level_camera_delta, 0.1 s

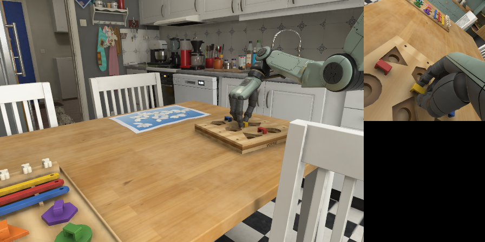R 234 266 908, -1 100 -1, -86 -1 -50, 1, tips 22 52 145, 34 84 153, 7 61 145, -13 52 67. Camera 321, -1 28 96, 100 2 0

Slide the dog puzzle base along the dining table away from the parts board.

R500500500500500500502t499499500i499500499m500502500r500500500
